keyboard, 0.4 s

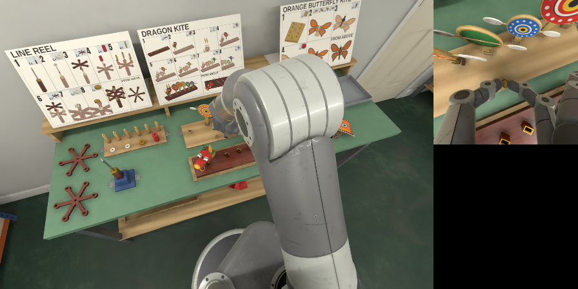R 54 729 515, 10 93 36, 99 -6 -11, 8, tips 0 -18 175, 30 120 161, 0 13 175, -30 120 161. Base. Head 40 59. Camera 783, 0 86 51, 100 0 0

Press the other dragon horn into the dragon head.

> f6 z15 thumb 0 -7 2 index 0 3 -3 middle 0 11 5 ring 0 3 -2
